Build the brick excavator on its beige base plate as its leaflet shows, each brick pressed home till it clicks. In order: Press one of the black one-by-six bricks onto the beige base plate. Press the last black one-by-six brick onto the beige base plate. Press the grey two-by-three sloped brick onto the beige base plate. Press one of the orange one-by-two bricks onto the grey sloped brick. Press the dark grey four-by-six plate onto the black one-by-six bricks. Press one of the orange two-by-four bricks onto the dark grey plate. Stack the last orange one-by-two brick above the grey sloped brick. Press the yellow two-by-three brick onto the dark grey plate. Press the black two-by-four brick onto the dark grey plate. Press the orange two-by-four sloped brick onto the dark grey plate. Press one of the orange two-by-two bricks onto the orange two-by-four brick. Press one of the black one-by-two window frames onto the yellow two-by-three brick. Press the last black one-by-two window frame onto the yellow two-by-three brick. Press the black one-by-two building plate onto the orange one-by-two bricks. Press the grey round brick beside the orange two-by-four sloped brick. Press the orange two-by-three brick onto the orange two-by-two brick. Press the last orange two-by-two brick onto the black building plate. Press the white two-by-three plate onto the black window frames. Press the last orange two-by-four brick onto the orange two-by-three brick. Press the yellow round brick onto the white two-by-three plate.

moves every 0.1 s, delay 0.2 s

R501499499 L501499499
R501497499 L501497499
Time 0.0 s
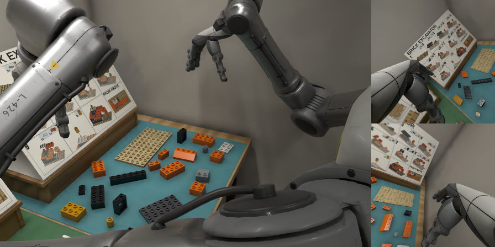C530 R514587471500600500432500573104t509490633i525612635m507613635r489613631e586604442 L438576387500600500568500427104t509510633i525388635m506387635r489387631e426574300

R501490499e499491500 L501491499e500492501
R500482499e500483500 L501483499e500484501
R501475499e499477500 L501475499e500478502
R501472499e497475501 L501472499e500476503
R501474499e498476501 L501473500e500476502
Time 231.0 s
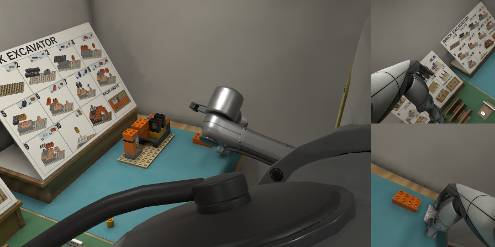C530 R531643461490599507554499584017t516527622i517573624m507547578r489544570e594617390 L415553350500600500577500437104t509510633i525388635m506387635r489387631e414552262

Rt500508498i501492497m500500497r500500497
Rt500508498m500500497r500500497
Rt500508498m500500497r500500497
hold
Rt500508498m500500497r500501497
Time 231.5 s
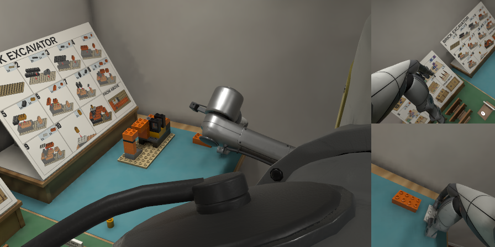C530 R531643461490599507554499584017t516527622i517573624m507547573r490544565e594617390 L415553350500600500577500437104t509510633i525388635m506387635r489387631e414552262

hold
R501496500t500508498m500500497r500501498
R501491500
R499483500t500508498m500501498r499501499
R496475500500499500500
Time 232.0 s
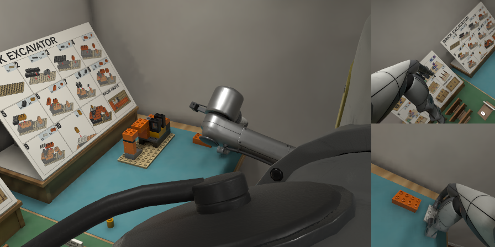C530 R531642461490599507554499584017t516527622i517573624m507547569r489545562e594616391 L415553350500600500577500437104t509510633i525388635m506387635r489387631e414552262

R490468501500498500500e487493515
R481464503500498500500e479490520
R472465505500498500500t500508498r500501499e469488522
R465470506500497500500t500508498e463486520
R460475507500497500500t500509498e460485518
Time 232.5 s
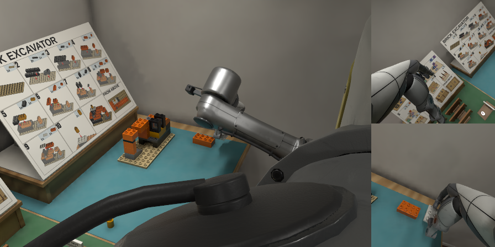C530 R524627463490599507552499585017t516527622i517573624m507548568r489546561e585612399 L416553350500600500577500437104t509510633i525388635m506387635r489387631e414552262

R457479507500497500500t500510497i501490496e459484516
R455485507500497501500t500511497i502489496e460484513
R454488507500497501500t500512496i502488495e461483510
R454491508500497501500t501514496i503486494e461482508
R454494508500496501500t501514496e462481506
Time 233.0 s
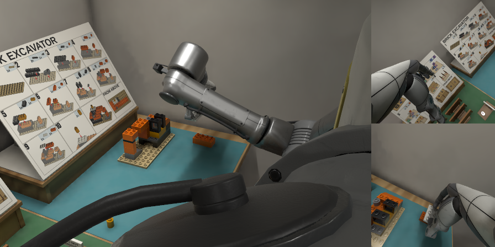C530 R502617467490599506548500588017t516527622i517573624m507548568r489547560e564604407 L415553350500600500577500437104t509510633i525388635m506387635r489387631e414552262

R458499507500496501500t500514496e467483504
R466503505501497501500t501514496e475487502
R479506503501498501500t501514496
R491508501t501514496
R499508500t501514496
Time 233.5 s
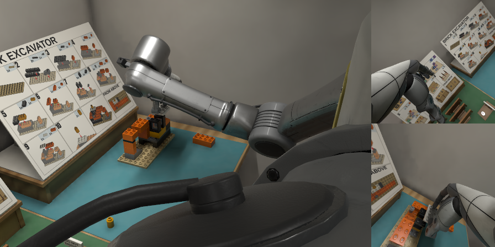C530 R480616471489599505543500591017t516527622i518573624m507548568r489547560e549596409 L415554350500600500577500437104t509510633i525388635m506387635r489387631e414552262

R502504500t501514496
Rt501514496
Rt501514496
Rt501514496
Rt501514496
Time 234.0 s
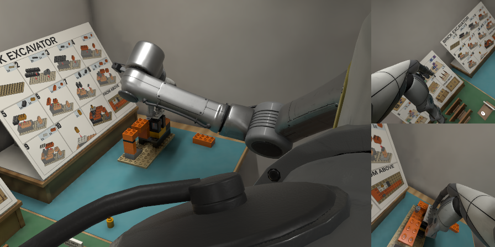C530 R479619472489599506542500591017t516527622i518573624m507548568r489547560e549597408 L415553350500600500577500437104t509510633i525388635m506387635r489387631e414552262

Rt501514496
Rt501514496
Rt501514496
Rt501514496
Rt501514496
Rt501514496
R501499499500501499500t501514496
R501500498499502498500t501514496
Rt501514496
R500500499t501514496
R501501500t501514496
R501502500t501514496
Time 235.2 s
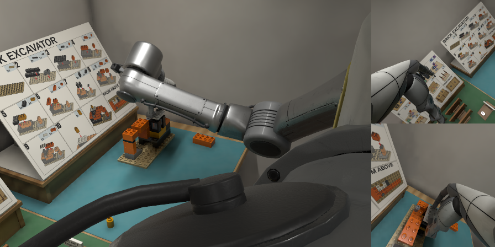C530 R479619471491599505544500590017t516527622i518573624m507548568r489547560e548597408 L415553350500600500577500437104t509510633i525388635m506387635r489387631e414552262

Rt501514496
R501500501t501514496
R501499499
R502499497
R501500497
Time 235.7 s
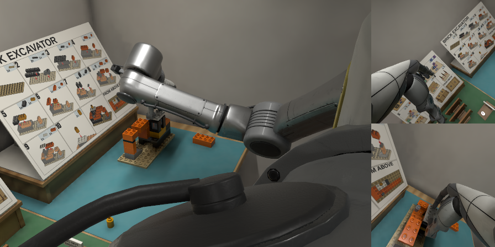C530 R479620472491599505544500590017t516527622i518573624m507548568r489547560e548597408 L415553350500600500577500437104t509510633i525388635m506387635r489387631e414552262

R499500499
R499501500
R501502501
R502504501
R502506500
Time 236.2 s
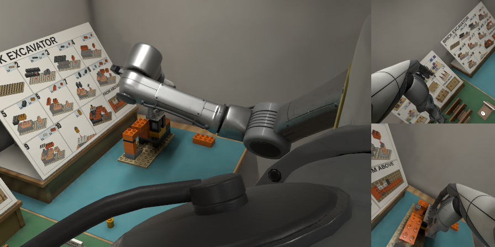C530 R478620471491599505544500590017t516527622i518573623m507548568r489547560e548597408 L415553349500600500577500437104t509510633i525388635m506387635r489387631e414552262

R501509500
R501512500
Rt502514497i501487496
R501511500t501515497
Rt501515497
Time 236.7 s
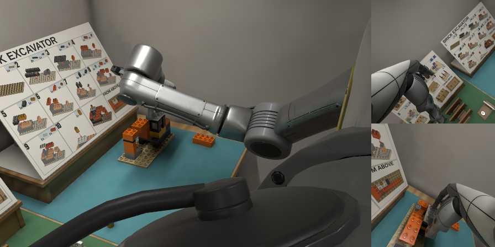C530 R479620471490599506544499590018t516526621i518573622m507548568r489547560e548597407 L416553349500600500577500437104t509510633i525388635m506387635r489387631e414552262

Rt501515497
Rt501515497
Rt501515497
Rt501515497
Rt501515497
Rt501515497
Rt501515497
R502507499t501515497
R502502499t501515497
R502499499t501514497
R502496499t501515497
R502495499t501515496
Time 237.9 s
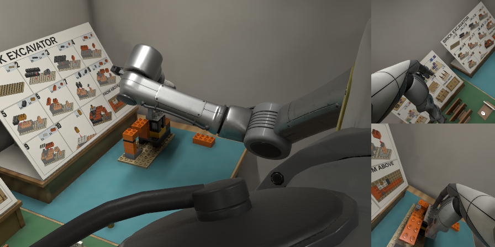C530 R478620471491599505543500590017t516527622i518573623m507548568r489547560e548597407 L415554350500600500577500437104t509510633i525388635m506387635r489387631e414552262

R501495499t501511497i502490496m500501500
Rt500506498i501494498
Rt500506498
R501499500t500506498
Rt500506498
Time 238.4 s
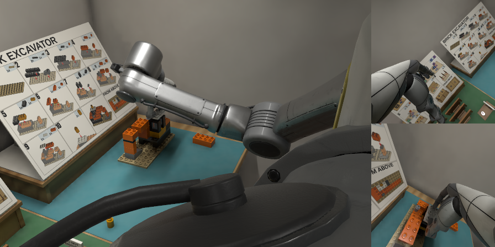C530 R479619471491599505544500590018t516527622i518573623m507549568r489547560e548597408 L415553350500600500577500437104t509510633i525388635m506387635r489387631e414552262

hold
hold
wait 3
R501499500501499500500
R501500501502498499500
R501501501
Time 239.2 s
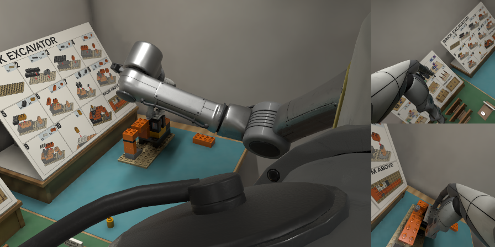C530 R479619471491599505543500590018t516527622i518573623m507549568r489547560e548597408 L415553350500600500577500437104t509510633i525388635m506387635r489387631e414552262

R501502500
R501502499
R501502499
R501501501
hold
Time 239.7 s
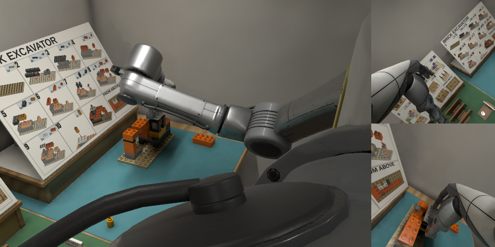C530 R479620472491599506542498591018t516527622i518573623m507549568r489547560e548597408 L415553350500600500577500437104t509510633i525388635m506387635r489387631e414552262

R502499499t500507499
R502500497t500507499
R501500497t500506499
R499500498t500506498
R500501500t500508498i501491497
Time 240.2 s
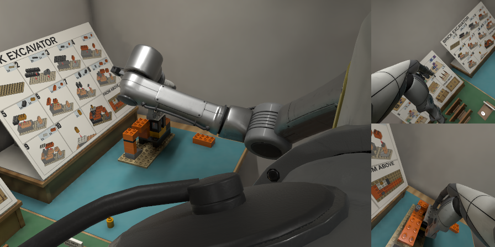C530 R479620472491599506542498591017t516528622i518573624m507549568r489547560e549597407 L415553350500600500577500437104t509510633i525388635m506387635r489387631e414552262

R501502501t501509498i502490496
R501504501t501511498i502489496
R501506500t501512497i502488495
R501509500t501514496i502487495
R501511500t501514496
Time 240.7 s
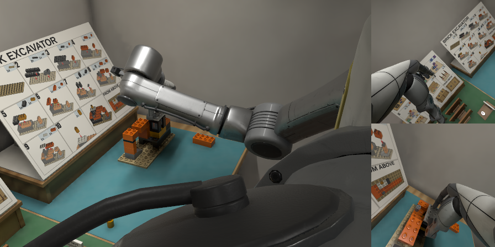C530 R479621472491599507542498591018t516527622i518573623m507549568r489547560e548597407 L415553349500600500577500437104t509510633i525388635m506387635r489387631e414552262

R501509500t501514497
R501509500t501514497
Rt500514497
Rt501514497
Rt501511498i502490497
R501506500t500504499i500496499
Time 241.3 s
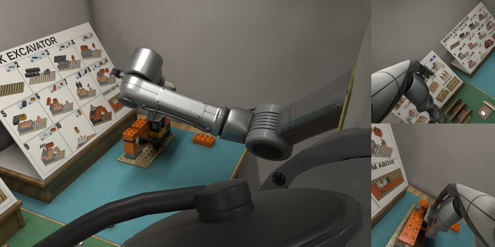C530 R479621472491599507542497591018t516527621i518573623m507549568r489547560e548598407 L415553349500600500577500437104t509510633i525388635m506387635r489387631e414552262

R501503500t500499500i500501500
R501501500
R501499500t500499500
R501498499t500498501i500502501
R501497499t499496501i499504501
R501494499t499496500i499506500e499495504
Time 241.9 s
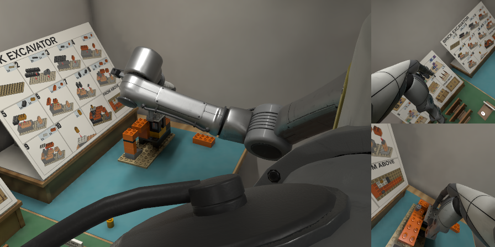C530 R479621472492599506542498591020t516525621i518574622m507549568r489547560e548598407 L415553350500600500577500437104t509510633i525388635m506387635r489387631e414552262

R501490500m500499503r500499503
R501486500t500498500i500503500m500499506r500499505
R501484499t500499501m500500506r500499506
R501489499m500500507r500499506
Rm500499506r501499505
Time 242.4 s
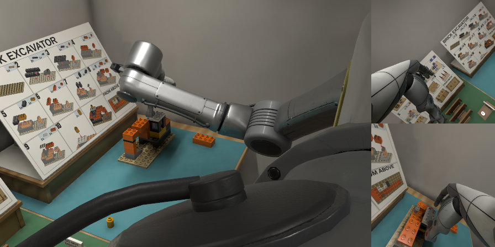C530 R479615472491599506542498591027t515521622i517580623m507548574r489545566e548596409 L415553350500600500577500437104t509510633i525388635m506387635r489387631e414551262

R501499500m500499505r501498504
Rr500499503
R502498499t500502500i500499500r500499502
R507495499t501505500i500495501m500500501
R515492499500501501500t501508500i500492501
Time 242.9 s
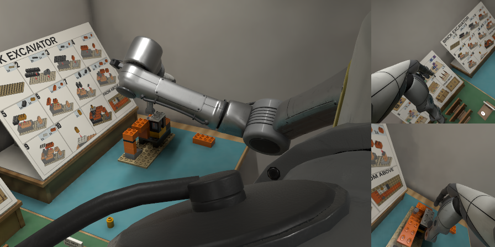C530 R479615472491599506542498591026t515521622i517580623m507547580r489543571e548595409 L415553350500600500577500437104t509510633i525388635m506387635r489387631e414551262

R526493498500502501500t502510500i501490500
R537499498t500506499i501494498m500500499r500500499
R546505498499502500500t500499500i500499500m500499500r500501500
R551511497499503500500t500501500i500499500m500500501r500501500e541517497
R550520497500502501500t501506499i501495499m500500499r500500499
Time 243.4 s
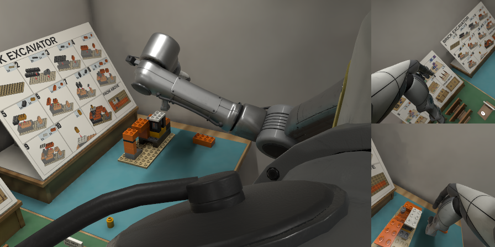C530 R494614471490599506544499590012t516530622i518570623m507547580r489543571e560601408 L415553350500600500577500437104t509510633i525388635m506387635r489387631e414552262

R545527498500502501500t501515496i502486494m500500497r500500497
R532531498t500501500i500500501m500501500r500499500
R519531498m500500502
R509526499500501499500r500500502
R504518499
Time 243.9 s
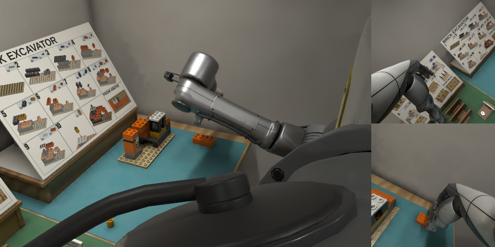C530 R514628469489599506547500588005t517535621i518567623m507547580r489543571e579610402 L416553350500600500577500437104t509510633i525388635m506387635r489387631e414552262

R501510499
R501505499
hold
hold
hold
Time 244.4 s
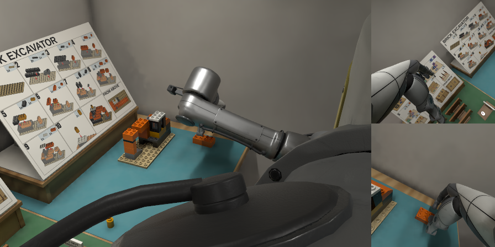C530 R515634470490599506548499588009t517533622i518569624m507547581r489544571e580611400 L415553350500600500577500437104t509510633i525388635m506387635r489387631e414552262

R501505500
R501511501e502500500
R502513500e502500500
R501510500
R501507499
R500504499
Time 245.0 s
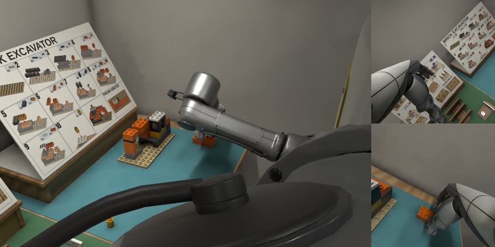C530 R515639470490599506548499588009t517533622i518569624m507547581r489544571e581612399 L415553350500600500577500437104t509510633i525388635m506387635r489387631e414552262

hold
R500500500
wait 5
Rt500502500i500497500
Rt500504500i500495500
Rt500499500
R501500499t500501499i500498499
Rt500507498i501493497m500500498r500500498
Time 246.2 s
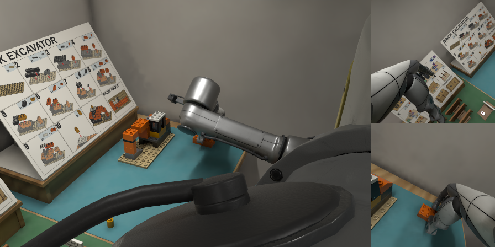C530 R515640470490599507548499588008t517532622i518567624m507547580r489544571e581612399 L415553350500600500577500437104t509510633i525388635m506387635r489387631e414552262

Rt501512497i502489495m500500496r500500497
Rt501514496i502487494r500500497
Rt501514496m500500496r500500497
Rt501514495i503486493m500500497r500500497
Rt501514495m500500497r500500497
Rt501514495m500500497r500500497
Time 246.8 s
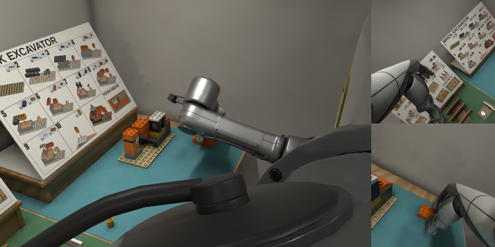C530 R515640470490599507548499588007t517533622i518567624m507547575r489544567e581612399 L415553350500600500577500437104t509510633i525388635m506387635r489387631e414552262

Rt501512496i502489495m500500497r500501497
Rt501511497i501490496m500500497r500501497
R501497499t501513496i502488495m500500497r500501497
R501491499t501513496m500501497r500501498
R500483500500498501500t501510496i502491496
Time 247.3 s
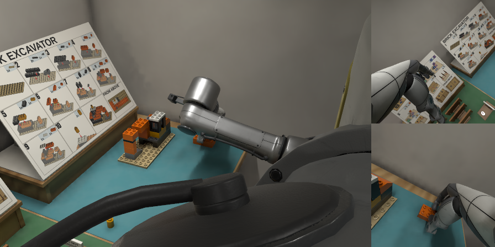C530 R515640470490599506548499588005t517535622i519565623m507547570r489545562e581612399 L415553350500600500577500437104t509510633i525388635m506387635r489387631e414552262

R498475499500494501500t500506498i500494498m500501498r500501499
R495470498500490500500t500506498i500495498m500501499r500501499
R490467498500486500500t500506498e502490515
R486468496500483500500t500506498e501488517
R484472495500482500500t500506498i501494497
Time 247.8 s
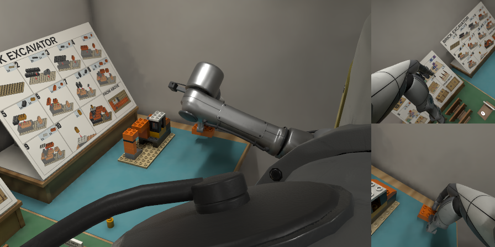C530 R512627469488599505535499594006t517535622i518566624m507548567r489546560e582609403 L415553350500600500577500437104t509510633i525388635m506387635r489387631e414552262

R482477495500482500500t500506498
R481481495500483500500t500507498i501493497
R480484494500483501500t500506498i501494497
R479485494500482501500t500506498
R479487494500482501500t500508497i501493496
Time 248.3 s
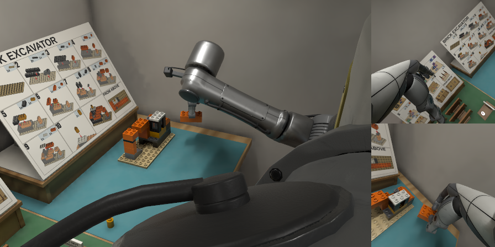C530 R502616467488599501503499600006t517535622i518566624m507549567r489546560e582604410 L415553350500600500577500437104t509510633i525388635m506387635r489387631e414552262

R479489495500482501500t501509497i502491496
R479491495500483500500t501511496i502490495
R479493494500483500500t501512496i502488495
R478493494499482501500t501513495i502487494e495490510
R478494494499482501500t501513495e495489510
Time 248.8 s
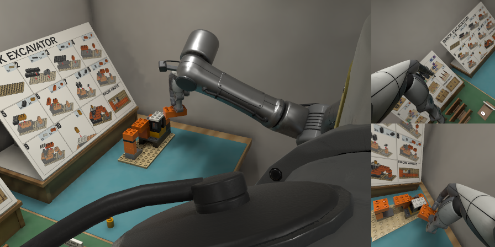C530 R490611464489599497470499595006t517535622i518566624m507549567r489546560e579600414 L415553350500600500577500437104t509510633i525388635m506387635r489387631e414552262

R478495494500483501500t501513495e493490509
R479496494500483501500t501513495
R479498494500482501500t501513495
R479499495500482501500t501513495
R480500495500483501500t501513495
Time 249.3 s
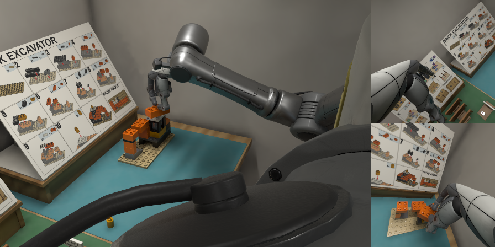C530 R478609461490599493440500580006t517535622i518566624m507549567r489546560e576595419 L415553350500600500577500437104t509510633i525388635m506387635r489387631e414552262

R481501495500483501500t501513495
R482503495499482501500t501513495
R484504495499482501500t501513495
R487506496500484501500t501513495
R491506498500487501500t501513495
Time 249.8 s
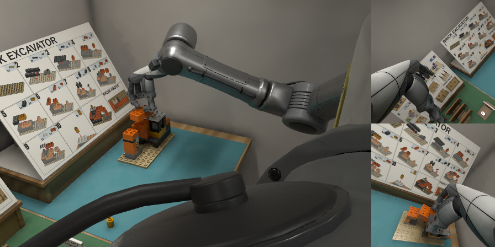C530 R468611459493599490417500556006t517535622i518566624m507549567r489546560e572590423 L415553350500600500577500437104t509510633i525388635m506387635r489387631e414552262

R496507498500490500500t501513495
R499509498t501513495
R501509499t500512496i502488494
R501505499500500501500t500508497i501492496
Rt500505498i501494497
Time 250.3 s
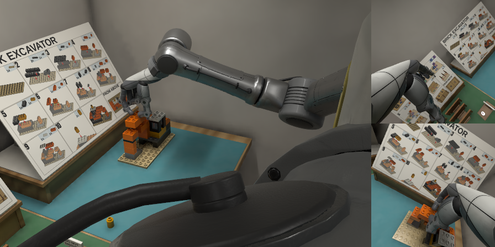C530 R465615458494599489410500544006t517535622i518566624m507549567r489546560e571589423 L415553350500600500577500437104t509510633i525388635m506387635r489387631e414552262

Rt500505498
Rt500506498
Rt500506498i501495498
hold
hold
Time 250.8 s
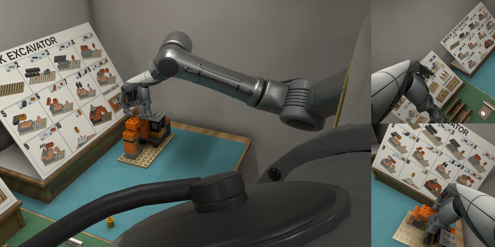C530 R465616458494599489410499544006t517535622i518565624m507549567r489546560e571589423 L415553350500600500577500437104t509510633i525388635m506387635r489387631e414552262

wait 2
R500499500500500501500
R499500500501500502500
R500501500501500502500
hold
R501500499
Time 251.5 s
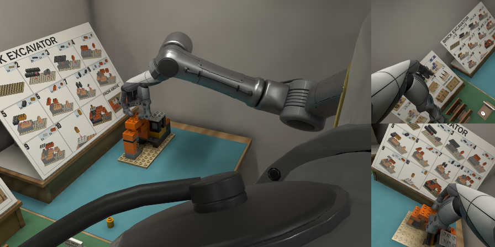C530 R465616458492599490410497544006t517535622i518566624m507549567r489546560e571590423 L415553350500600500577500437104t509510633i525388635m506387635r489387631e414552262

R500501499
hold
R499500500
R501500500
R503500500t500506498i501494497
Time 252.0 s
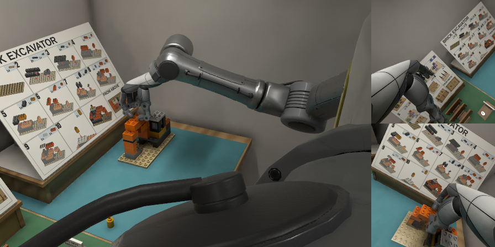C530 R464617458492599490410497544006t517535622i519566624m507549567r489546560e571590422 L415553350500600500577500437104t509510633i525388635m506387635r489387631e414552262

R503500499t500508498i501492497
R501500499t500509497i501491496
R500501499t500511497i502490496
R500502499t500512496i502489495
R500503500t501513495i503487494
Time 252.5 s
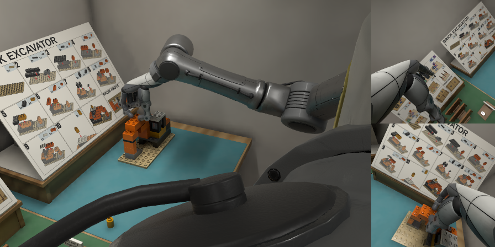C530 R465617458491599490410497543006t517535622i518566624m507549567r489546560e572590422 L415553350500600500577500437104t509510633i525388635m506387635r489387631e414552262

R501504501t500513496i502487494
R501506501t500513496
R502507502t501513496
Rt501513496
Rt501513496
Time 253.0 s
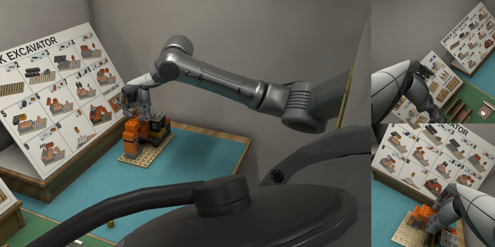C530 R464617458491599490410496543006t517535622i518565623m507549567r489546560e571590422 L415553349500600500577500437104t509510633i525388635m506387635r489387631e414552262

Rt501513496
Rt501513496
Rt501513496
R502507502t501513496
R503509503t501513496
R503510504t500514496
R503512505t501514496
R504513506t501514496
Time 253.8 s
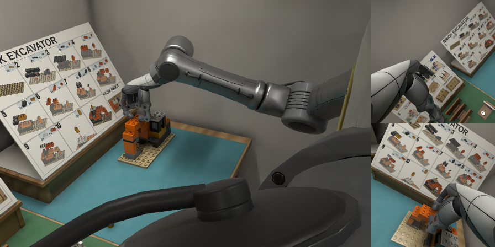C530 R465618459491599490410496543006t517534622i519565623m507549567r489546560e571591422 L415553349500600500577500437104t509510633i525388635m506387635r489387631e414552262

R504514506t501514496
R504514507t501514497
Rt501514497
Rt501515497
Rt501515497
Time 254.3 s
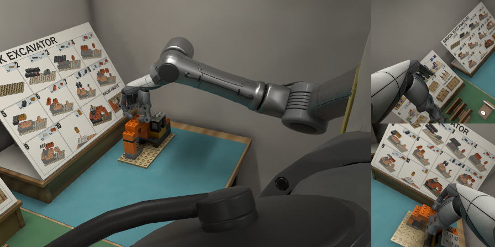C530 R464618459491599490410496543007t517533621i519564622m507549567r489546560e571590422 L415553349500600500577500437104t509510633i525388635m506387635r489387631e415552262

R505512505t501511498i502491497
R503509503t500504499i500497499
R501504500t500499500i499500500
R500501499i500501500
R501498499t500499500i500502500
Rt500499501
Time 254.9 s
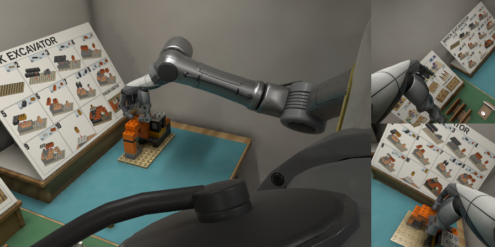C530 R464619459492599490410497543008t517532620i519564622m507549567r489546560e571590422 L415554350500600500577500437104t509510633i525388635m506387635r489387631e414552262

R502496499t499496500i499504500
R501491499
R501485499t499496500
R501479499
R501478499
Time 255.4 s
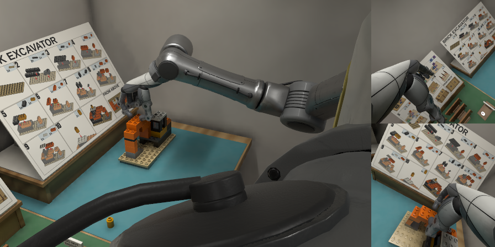C530 R464616459491599490410497544014t516528621i518568622m507549567r489546560e571590423 L415553350500600500577500437104t509510633i525388635m506387635r489387631e414552262

R500485499
Rt500501499
hold
Rt500502499
R501498499
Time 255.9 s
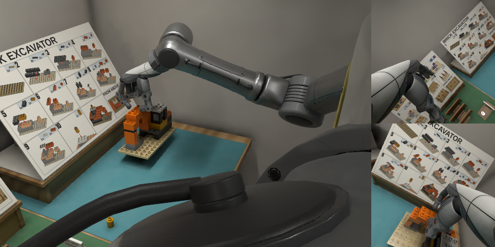C530 R464610459491599490410497544015t516528621i518569622m507549567r489546560e570587424 L415553350500600500577500437104t509510633i525388635m506387635r489387631e414552262

Rt500502500
Rt500501500
Rt500499502i500502503
Rt498491509i498513511m500499503r500500501
Rt495478513i497530513m500499506r500498504
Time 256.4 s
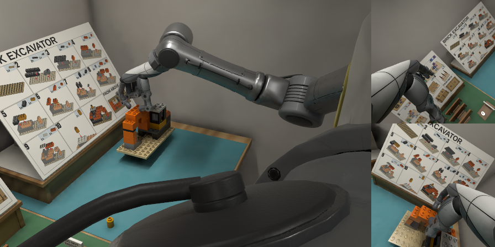C530 R464610459491599490410497544014t516528621i518569623m507549567r489546560e571587424 L415553350500600500577500437104t509510633i525388635m506387635r489387631e414552262

Rt494469510i499536508m500501508r500497507
Rt495472503i500528501m500501508r500497508
Rm500500506r500499506
Rt499492499m500499504r500500505
Rm500499502
